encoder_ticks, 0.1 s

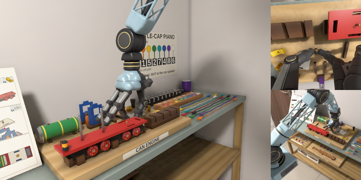R joints 13 54 20 94 -24 36 -70, 773 33 54, 0 5 -100, 0 100 5, 11, tips 0 -18 177, 30 125 157, 0 17 179, -30 122 159. Torso joints 595. Camera 229 402 280, 80 -57 -19, -59 -81 -6
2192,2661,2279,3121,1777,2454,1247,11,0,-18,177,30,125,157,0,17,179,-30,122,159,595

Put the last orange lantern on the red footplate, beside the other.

2192,2661,2279,3121,1777,2454,1246,0,0,-8,172,30,122,160,0,1,172,-30,123,158,595
